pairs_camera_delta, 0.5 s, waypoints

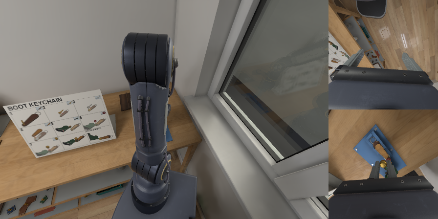R -26 53 736, -1 63 77, 95 24 -19, 20. L -457 306 69, 0 63 77, -22 75 -62, 110. Base. Head -77 51. Camera 700, 0 -63 -77

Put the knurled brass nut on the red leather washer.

R: position x=+14 y=+28 z=+6 rotation rx=-0.3 ry=-3.5 rz=-4.8 grip=-5 | L: position x=+0 y=+0 z=+0 rotation rx=+0.1 ry=+0.0 rz=+0.0 | base forward=+0 left=+0 turn_left=+0.1 | head pan=+0.1 tilt=+0.0
